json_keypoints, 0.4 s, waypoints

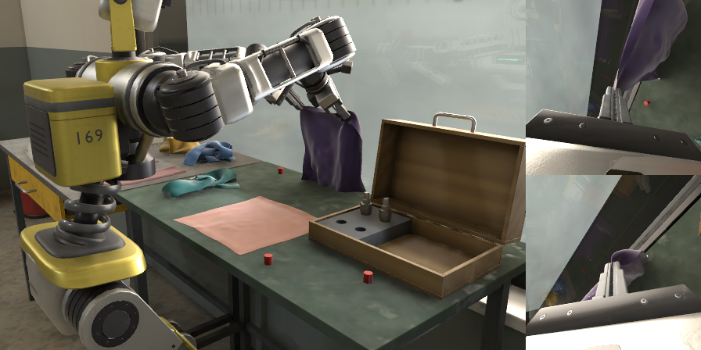R 645 10 991, 74 -1 -67, -43 -78 -46, 3. L 646 189 993, 74 0 -67, -67 1 -74, 2. Base. Camera -343 -896 1207, 59 76 -28, 78 -62 -1
{"right": {"points": [555.5, 11.4, 1070.8, 649.7, 18.9, 995.8, 640.0, 1.3, 985.3]}, "left": {"points": [557.2, 188.5, 1073.7, 638.4, 188.6, 984.6, 653.5, 188.4, 1001.1]}, "base": [0.0, 0.0, 0.000]}

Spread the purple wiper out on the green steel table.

{"right": {"points": [550.3, 8.5, 1030.5, 635.2, 15.4, 945.3, 625.3, -0.8, 936.6]}, "left": {"points": [553.5, 186.6, 1034.6, 623.5, 187.4, 936.5, 639.4, 187.3, 950.1]}, "base": [-0.1, 0.0, 0.000]}
